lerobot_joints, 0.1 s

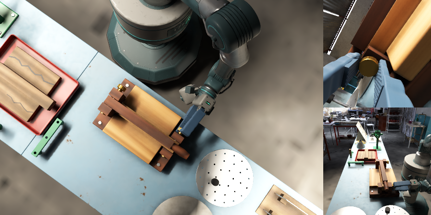R joints 11 50 126 -111 89 71, 468 -320 63, 17 -99 0, -27 -5 -96, 28. Torso joints 79. Base. Camera 437 -390 1314, -6 6 -100, 71 71 0
{"j1.pos": 10.8, "j2.pos": 50.1, "j3.pos": 126.4, "j4.pos": -110.7, "j5.pos": 89.0, "j6.pos": 70.8, "grip.pos": 32, "t1.pos": 79.2, "forward.pos": 0.0, "left.pos": 0.0, "turn_left.pos": 0.0}

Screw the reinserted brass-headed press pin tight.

{"j1.pos": 10.4, "j2.pos": 50.2, "j3.pos": 125.4, "j4.pos": -110.2, "j5.pos": 89.1, "j6.pos": 97.9, "grip.pos": 21, "t1.pos": 79.2, "forward.pos": 0.0, "left.pos": 0.0, "turn_left.pos": 0.0}
